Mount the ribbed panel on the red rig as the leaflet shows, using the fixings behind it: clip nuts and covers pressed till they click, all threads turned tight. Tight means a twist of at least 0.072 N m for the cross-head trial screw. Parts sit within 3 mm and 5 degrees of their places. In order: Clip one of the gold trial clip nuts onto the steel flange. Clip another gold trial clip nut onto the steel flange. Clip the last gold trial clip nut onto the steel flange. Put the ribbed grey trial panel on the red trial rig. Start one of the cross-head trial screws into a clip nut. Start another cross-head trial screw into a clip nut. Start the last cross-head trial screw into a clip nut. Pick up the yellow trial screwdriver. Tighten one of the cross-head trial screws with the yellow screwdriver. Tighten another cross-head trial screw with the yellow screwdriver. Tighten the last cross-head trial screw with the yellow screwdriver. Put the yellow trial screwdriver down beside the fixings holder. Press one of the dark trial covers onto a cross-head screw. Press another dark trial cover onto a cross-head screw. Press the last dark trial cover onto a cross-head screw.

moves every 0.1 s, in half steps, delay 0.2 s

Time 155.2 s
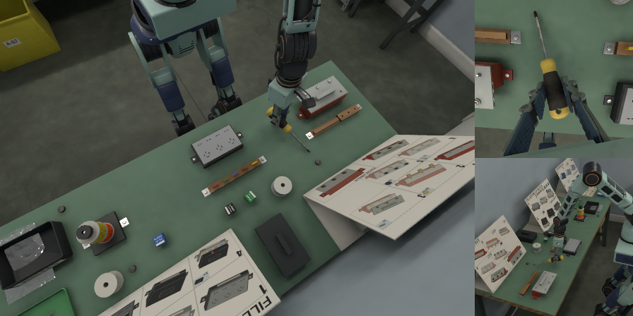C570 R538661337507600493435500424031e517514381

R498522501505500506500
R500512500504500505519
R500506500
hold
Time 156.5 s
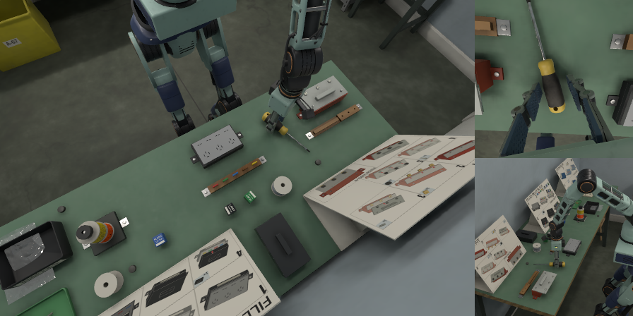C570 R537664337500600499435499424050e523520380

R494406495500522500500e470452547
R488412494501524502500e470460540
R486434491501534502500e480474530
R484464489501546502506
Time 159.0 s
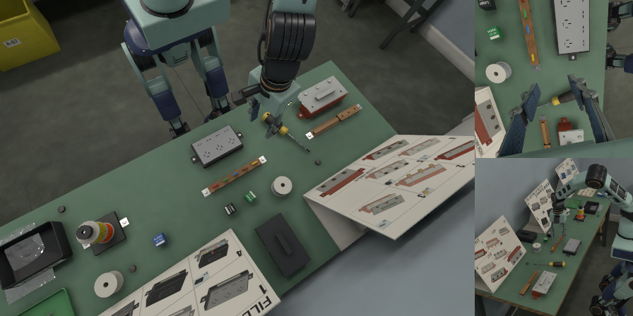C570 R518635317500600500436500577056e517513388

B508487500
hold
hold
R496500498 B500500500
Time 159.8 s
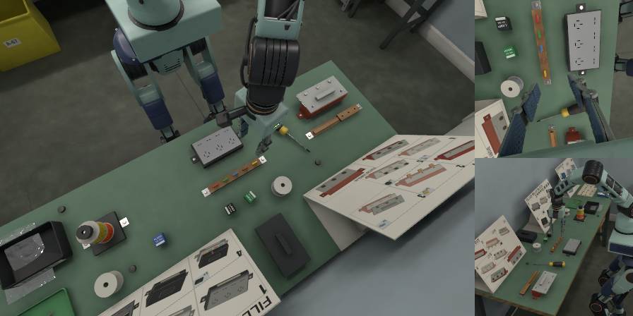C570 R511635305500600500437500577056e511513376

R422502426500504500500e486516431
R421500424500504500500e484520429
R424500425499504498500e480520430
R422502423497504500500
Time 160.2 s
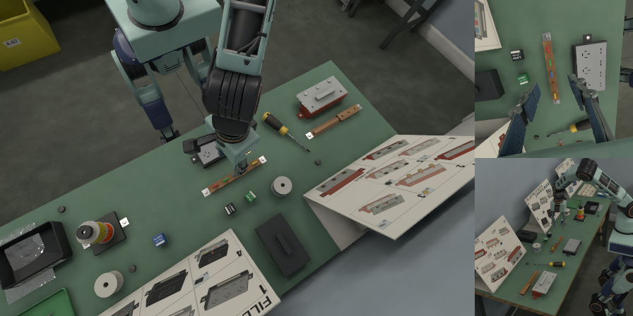C570 R498635292500600500438500579056e508515362

R425502426498504501500
R426500425498504501500
R425500426
R422502423497504500500
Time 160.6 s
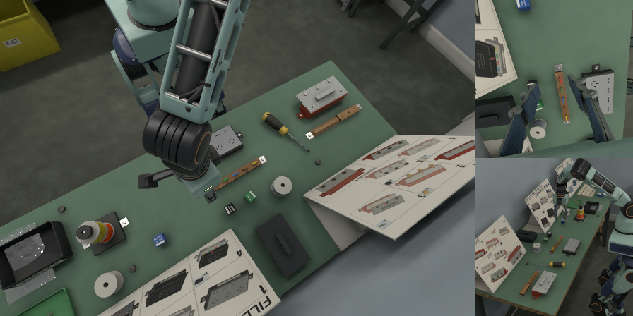C570 R479636274500600500441500581056e502520345

R424502425500504500500e460538433
R424500425500504500500e456542435
R425502426497504500500e449540438
R425502426497504500500
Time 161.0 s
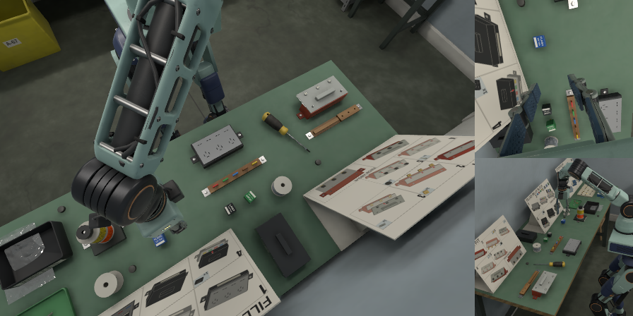C570 R462636258500600501443499582056e493528330

R424500425497504500500
R425504426498504501500
R428522431498504501500
R438544437497504500500
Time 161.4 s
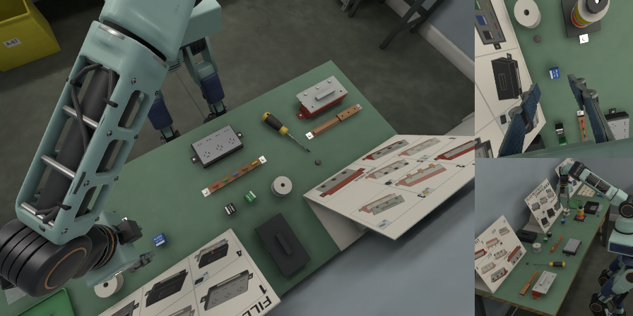C570 R445636241500600501446500584056e480537316

R456560455
R475564474497502500500
R492540489497502500500e493532490
R498514497
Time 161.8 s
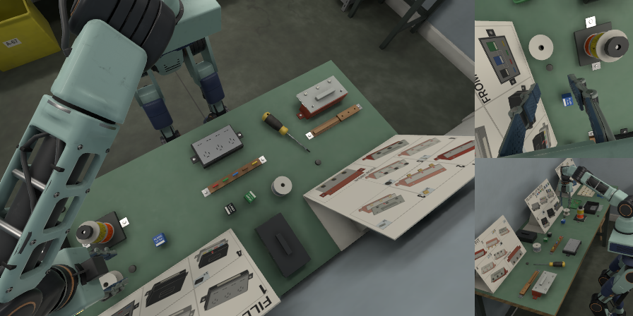C570 R431645228500600501448499585056e464551306

R502500499
hold
R502504499500500500474
R503528498
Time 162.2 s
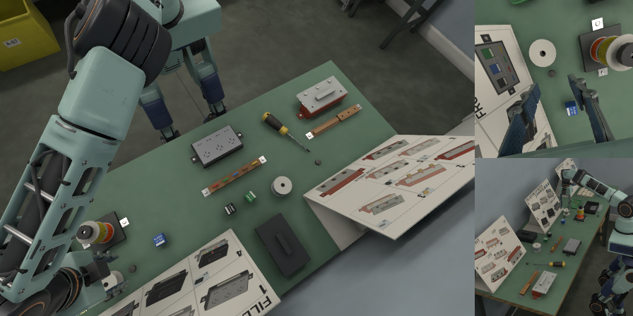C570 R430650227500600500449500586056e463556305

R504556495
R505570494
R505566496
R502552499
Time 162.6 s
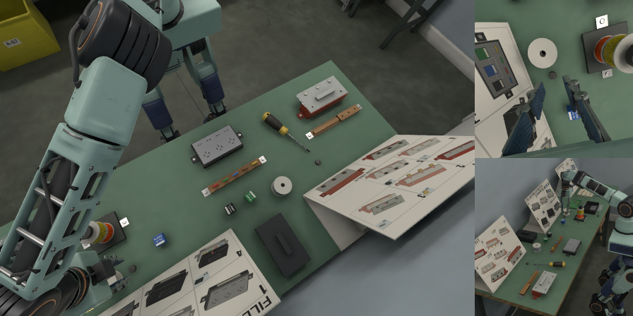C570 R431654227500600500449500586037e462560304

R500538500
R500520500
hold
hold
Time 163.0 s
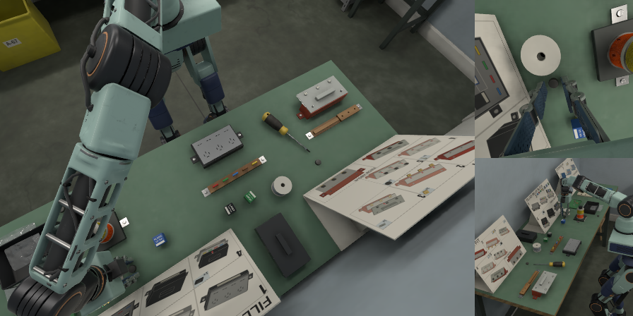C570 R431668226500600500449500586030e461567303

R502500499498500501479
hold
R500500500500500500500
hold
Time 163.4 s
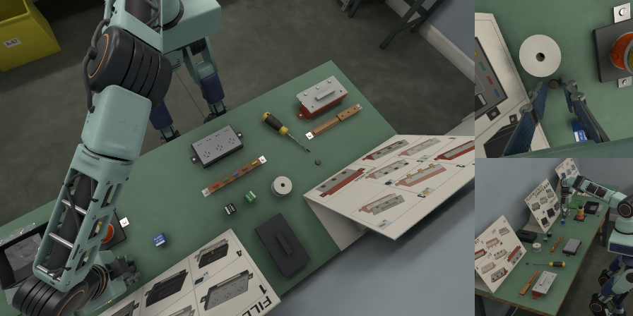C570 R431669226500600500449500586028e461567303

hold
hold
R500496500
R501474502500498500500
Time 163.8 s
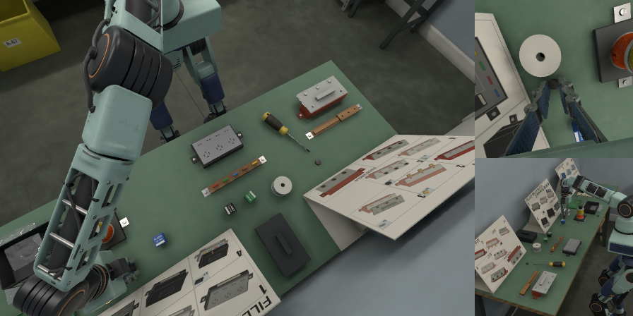C570 R431669226500600500449500586018e461567303

R504446502500494500500
R506420505500488500500e518450511
R508402511500482500500e524438515
R515398516501480502500
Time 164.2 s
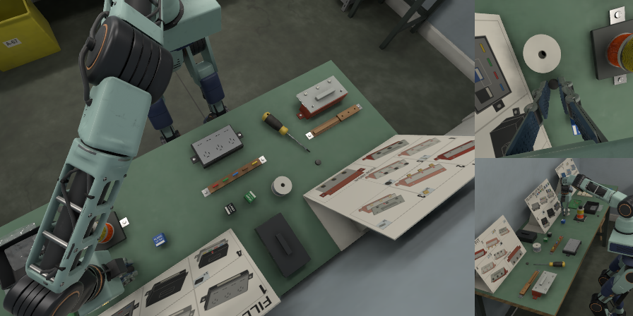C570 R432663226500600499447501585018e462563303

R522402526501478502500
R541432544503478500500
R561462564503476500500
R572486573503478500500
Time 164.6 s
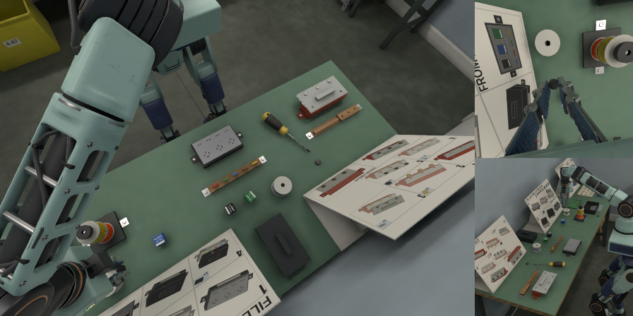C570 R434644229500600499437501577018e469547308

R575496576503480500500e568450557
R572502576501480502500
R573502578501480502500
R576500581503478500500
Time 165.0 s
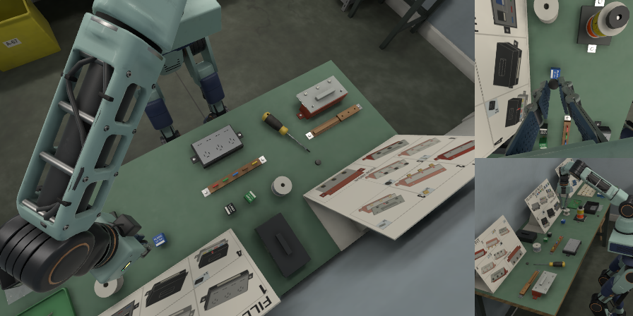C570 R450636245500600499423501564018e483533320

R576500578503478500500
R576500578502480499500e538464564
R573500578502480499500
R573500578503480500500
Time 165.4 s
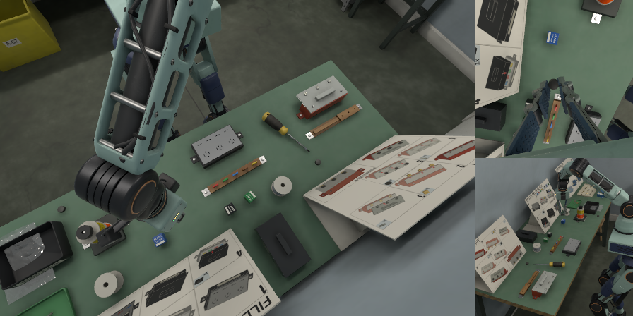C570 R466637262500600499414500551018e493522334

R574500579503480500500
R576500578500480500500
R574500579500480500500e520476567
R574500579503480500500
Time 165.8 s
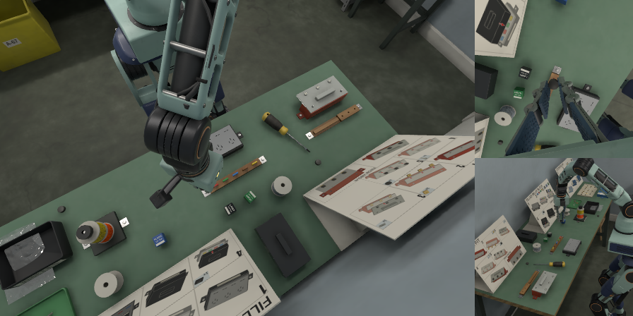C570 R483637279500600499407500537018e499514349

R576502578503480500500
R575500576500480500500
R573500578500478500500
R574500579502478499500e509490558
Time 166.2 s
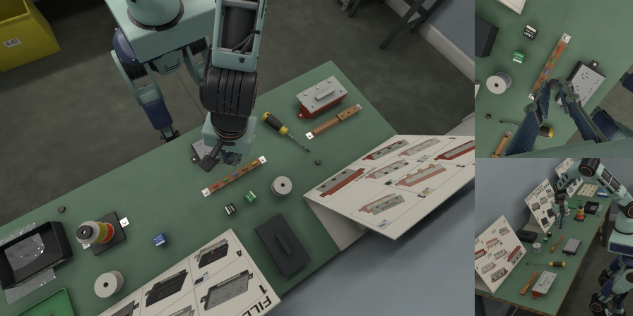C570 R499637296500600499402500522018e503509363

R573500578502480499500
R574500579503480500500
R574500579501480502500
R575500576500480500500
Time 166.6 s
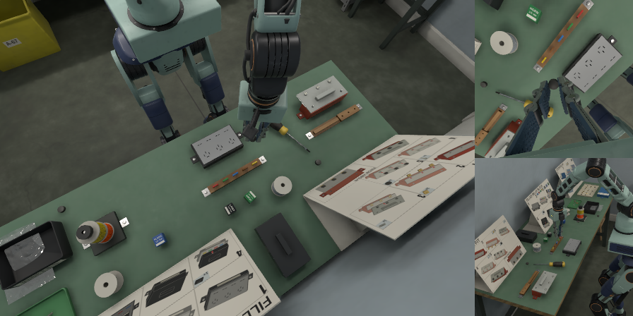C570 R515637313500600499400500506018e504506377

R576500578502480499500
R573500578502480499500e507506550
R573500578502480499500
R573500578502480499500
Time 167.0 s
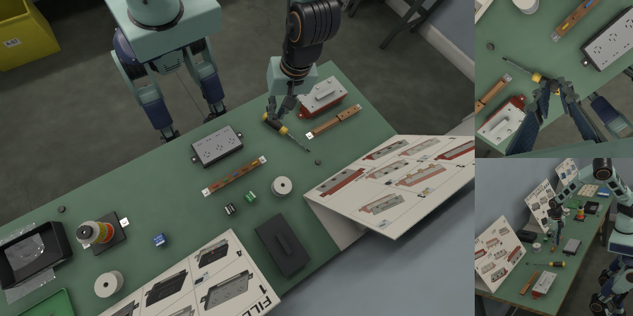C570 R532637330499600499400499491018e505506388

R574502579502478499500
R573504578500478500500
R572510576500478500500e518520541
R561536564500476497500e529532528
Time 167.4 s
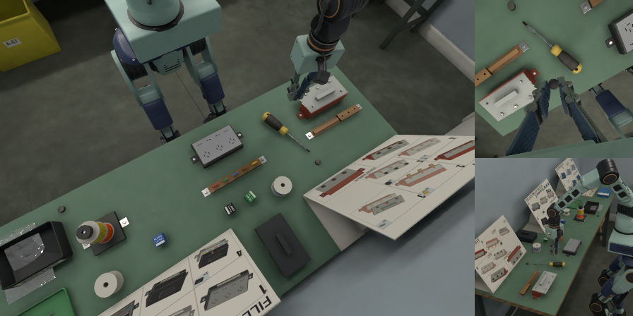C570 R548637347500600500403500475018e507508398

R548564551500474497500
R531576532502476499500
R516570515502480499500
R505542504500488497500
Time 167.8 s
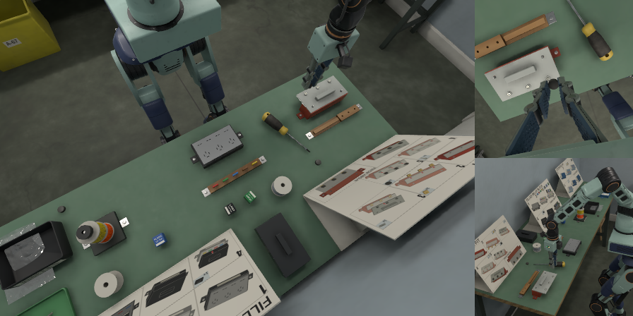C570 R562645362499600499410499457018e514515405

R501514502
R500500500
hold
hold
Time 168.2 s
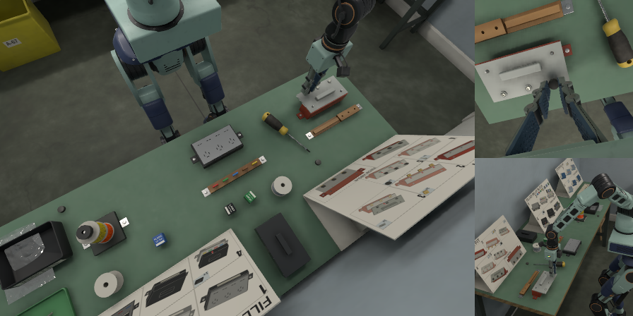C570 R564654364500600500414500449018e518520403

hold
R497508500
R497516500
R497520500
R500516500
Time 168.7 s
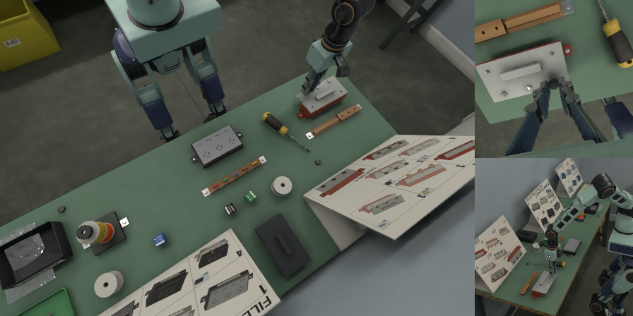C570 R564654364500600500414500449018e518520403

R500516500
R500516500
R500516500
hold
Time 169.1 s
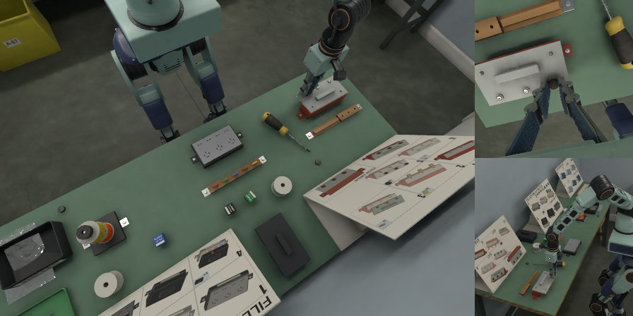C570 R564658364500600500414500449018e520522402

hold
R500506500
R500498500
R500496500
hold
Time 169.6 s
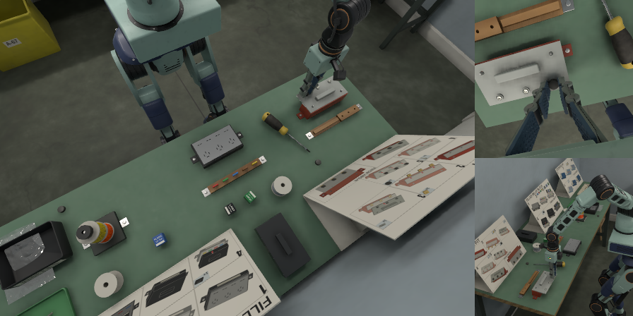C570 R564658364500600500414500449018e520522402

hold
R500496500500500500510
hold
hold
hold
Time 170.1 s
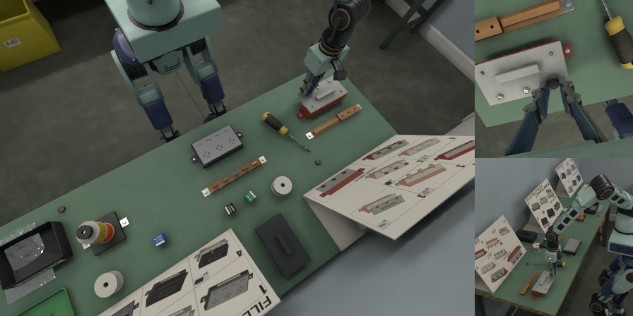C570 R564658364500600500414500449021e519522402

R499488496
R500468490
R504458472
R508462441
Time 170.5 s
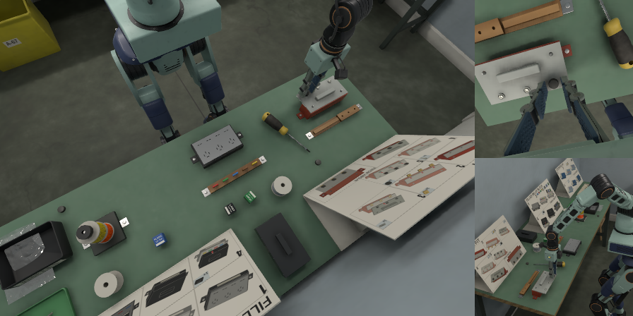C570 R564655363500600500414500449028e519521402

R512474416500500503528e510508463
R512488406e519522456
R513498405e522526446
R514500399e520528440
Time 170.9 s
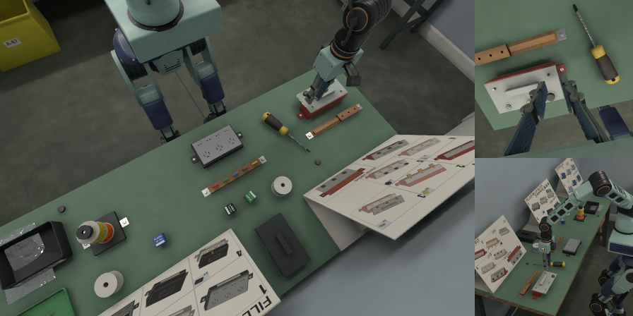C570 R566648349500600500414499449031e518519397

R513500400e517530440
R514500402e514532439
R515504404e513536438
R514510402e512542436
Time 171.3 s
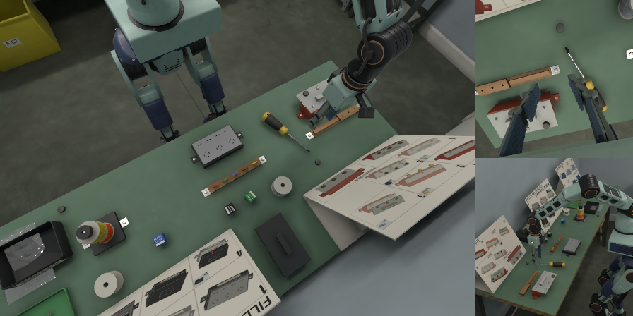C570 R568648330499600500414499449056e523526384

R512524416499500498500e511546442
R510538437e510546453
R507536460e508538467
R504516485e503514490
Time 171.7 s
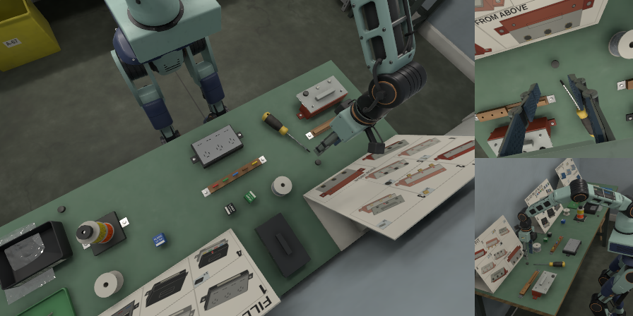C570 R571652308499600500414499449056e526535370

hold
hold
hold
R499522498500500500474
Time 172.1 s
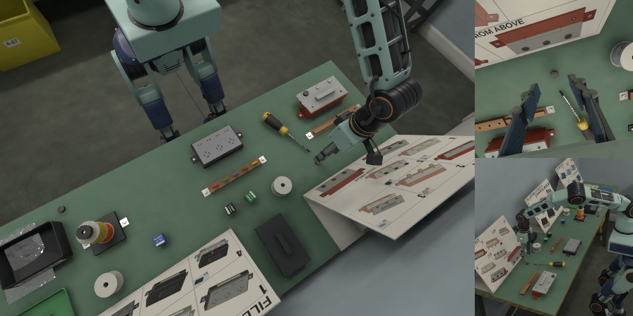C570 R572655305499600500414499449056e527541366

R498544497
R499554496
R500548497
R500538500
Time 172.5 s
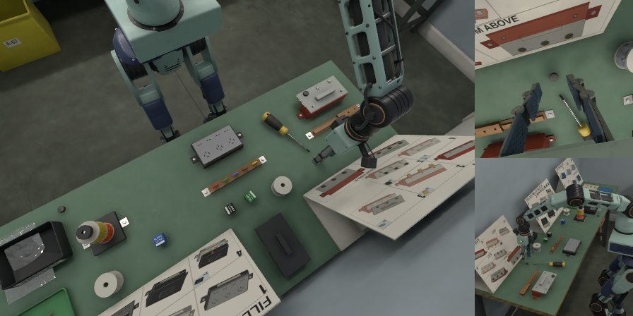C570 R572661304499600500414499449045e527543365

R500528500
R500514500
hold
hold
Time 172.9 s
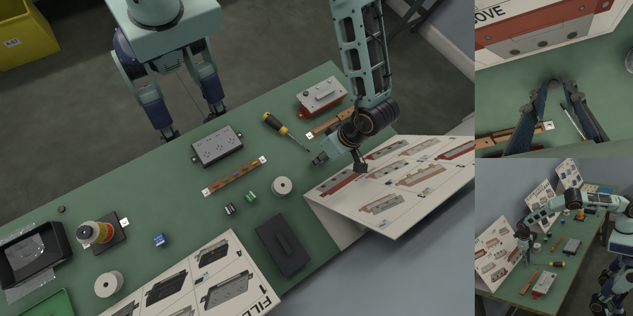C570 R572669304499600500414499449030e529549363

R500500500499500498479
hold
hold
hold
hold
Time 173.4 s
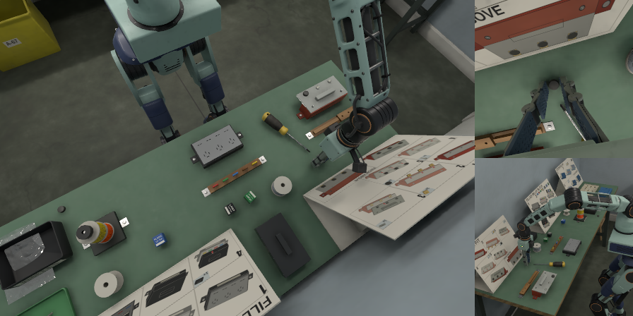C570 R572669304500600499414500449024e529548363

hold
R498496501
R500474503
R500450507
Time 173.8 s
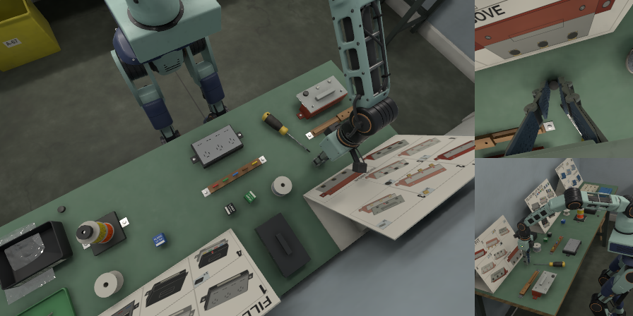C570 R572669304500600499414500449018e529548363

R500426517e492454529
R501416532
R504430559
R505458584
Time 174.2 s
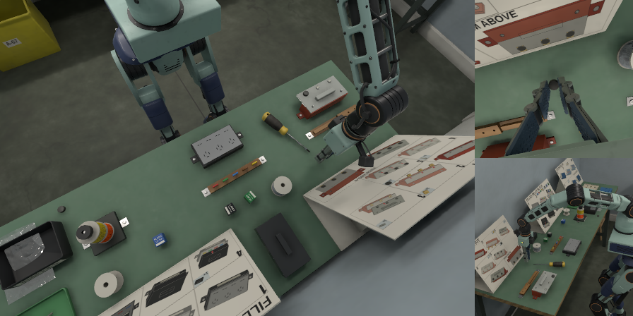C570 R572659306501600499414500449018e527541366

R506482598
R505494604
R505500604
R505502604e494484565
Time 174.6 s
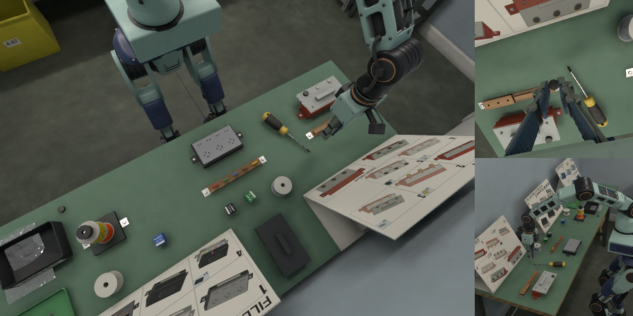C570 R573648320501600499414500449018e524530379

R507500602e492488566
R508502607501500502500e490488563
R505504604e489490558
R506512601e491496554
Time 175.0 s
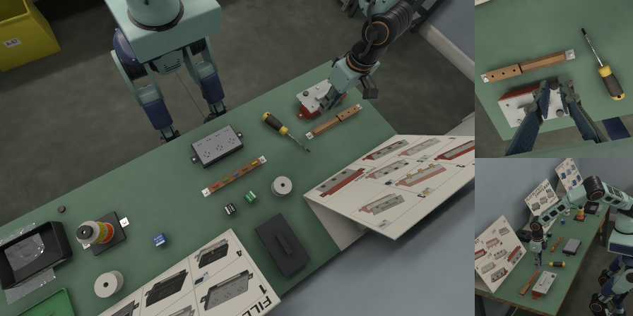C570 R574648346500600499414500449018e522525394

R504526582e498508544
R504538562503500500500e506516531
R502528533
hold
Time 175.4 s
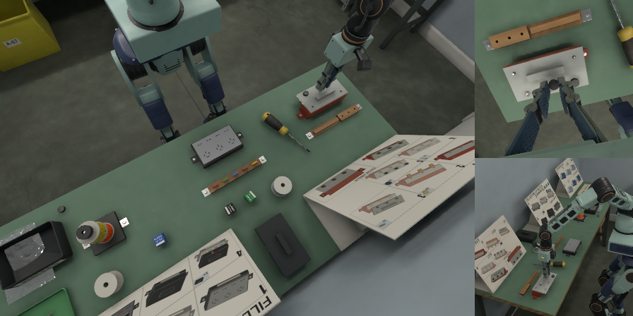C570 R576651366500600499414499449018e521524406

R498500501
hold
R502502499
R502508499
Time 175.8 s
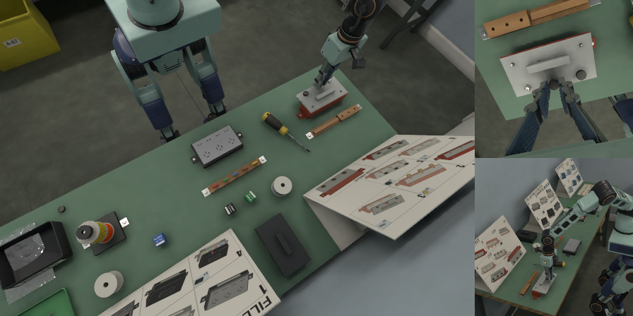C570 R576654371500600500414500449018e521526408

R500514500
R500518500
R502516499
R500514500
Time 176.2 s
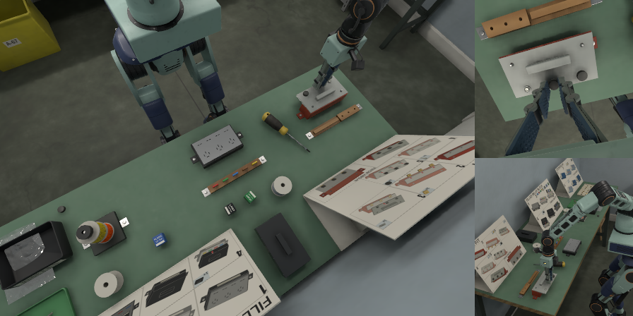C570 R576656371500600500414500449018e522527408

R500516500
R500518500
hold
hold
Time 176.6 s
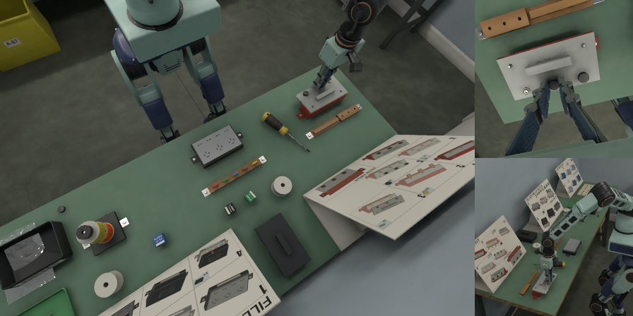C570 R576658371500600500414500449018e523528407

R500508500
R500498500
R500496500
hold
hold
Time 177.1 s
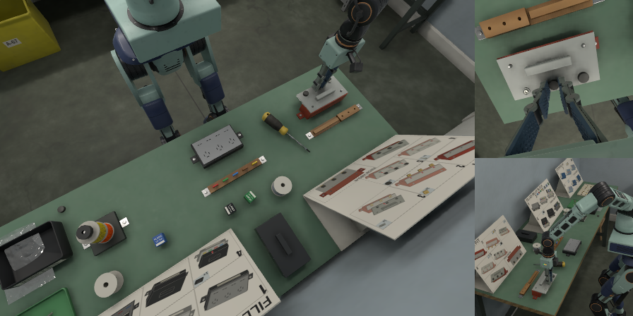C570 R576658371500600500414500449018e523528407

R500496500500500500510
hold
hold
hold
R497486500
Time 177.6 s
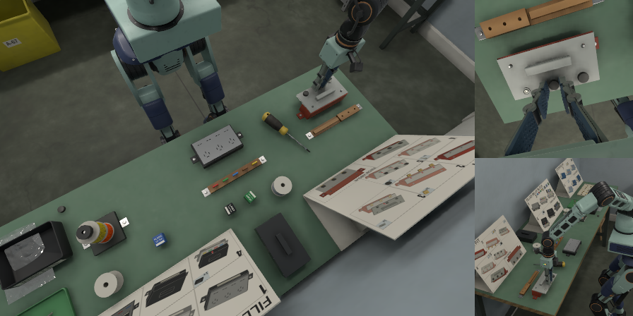C570 R576657371500600500414500449026e523527407

R496462498
R487434492500502500500
R475414484498504501500
R456420471500506500500e453444500
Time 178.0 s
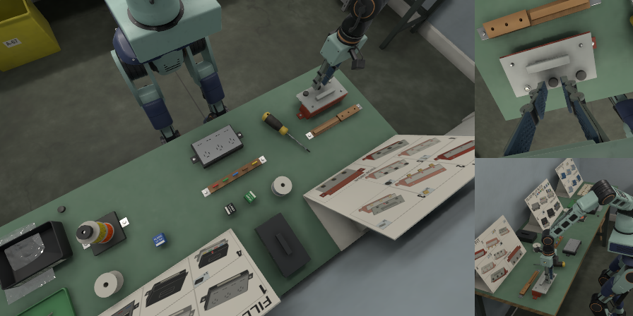C570 R576653371500600500414500449028e521525407

R434452455
R418478441500504503527
R411492435500504503500
R410500433
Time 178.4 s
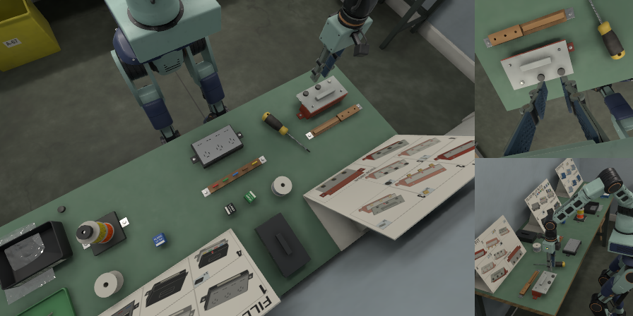C570 R566638364501600500413501452028e511513406

R410502433500502500500
R411500435498504501500e475478464
R412500436e479482466
R411500435500504503500e480484460
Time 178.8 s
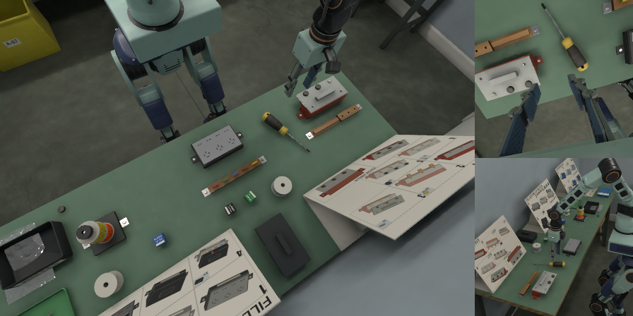C570 R546637350501600500411501454055e504505397

R411500435e479486456
R412500436500502500500e479488456
R412500436498504501500e479490456
R410500433e480492453
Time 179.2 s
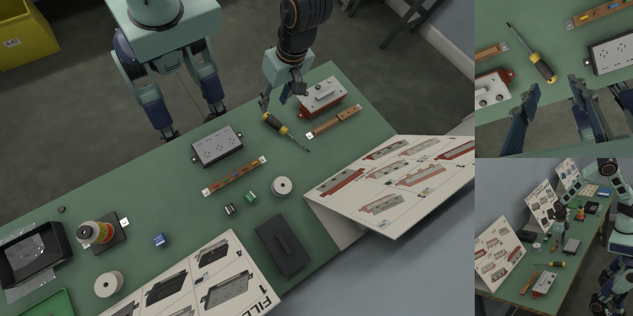C570 R529637338500600500410500456055e499501388

R410500433498502501500e480496450
R412500436500502500500e481498452
R412500436498504501500e482502449
R411500435e480504447
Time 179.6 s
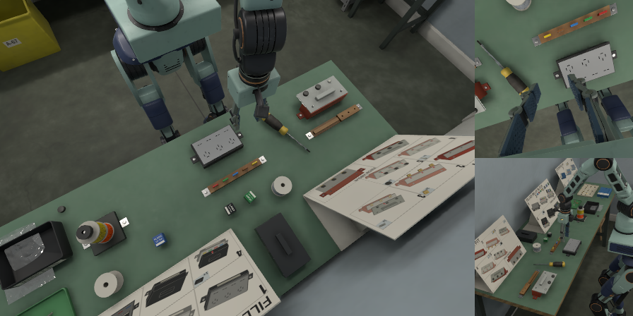C570 R509637323500600500410500457055e494499377

R409500436498504501500e480506447
R406500441
R403500448500502503500
R401500455500504503500
